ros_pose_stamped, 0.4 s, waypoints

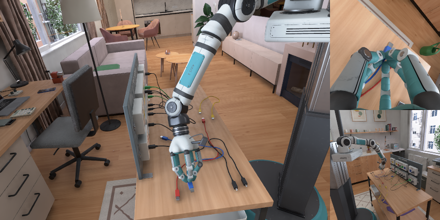R 314 632 856, -37 49 -79, 90 38 -19, 9, tips 0 -12 146, 11 -4 145, 7 9 146, -7 12 146, -12 -5 146. Base. Camera 108 1088 1410, 45 -75 -48, -88 -47 -9
pose: {position: {x: 0.3138, y: 0.6320, z: 0.8562}, orientation: {x: -0.546, y: -0.772, z: -0.099, w: 0.310}}
gripper: {position: 0.0091}
thumb: {thumb_x: 0.0000, thumb_y: -0.0120, thumb_z: 0.1456}
index: {index_x: 0.0112, index_y: -0.0038, index_z: 0.1453}
middle: {middle_x: 0.0069, middle_y: 0.0095, middle_z: 0.1457}
ring: {ring_x: -0.0070, ring_y: 0.0121, ring_z: 0.1459}
little: {little_x: -0.0121, little_y: -0.0051, little_z: 0.1461}
base: {forward: 0.0000, left: 0.0000, turn_left: 0.000}

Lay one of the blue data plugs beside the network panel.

pose: {position: {x: 0.3562, y: 0.5942, z: 0.8548}, orientation: {x: -0.698, y: -0.639, z: -0.160, w: 0.280}}
gripper: {position: 0.0000}
thumb: {thumb_x: 0.0000, thumb_y: -0.0110, thumb_z: 0.1451}
index: {index_x: 0.0094, index_y: -0.0033, index_z: 0.1445}
middle: {middle_x: 0.0051, middle_y: 0.0075, middle_z: 0.1445}
ring: {ring_x: -0.0066, ring_y: 0.0093, ring_z: 0.1443}
little: {little_x: -0.0093, little_y: -0.0027, little_z: 0.1443}
base: {forward: 0.0001, left: 0.0000, turn_left: 0.000}
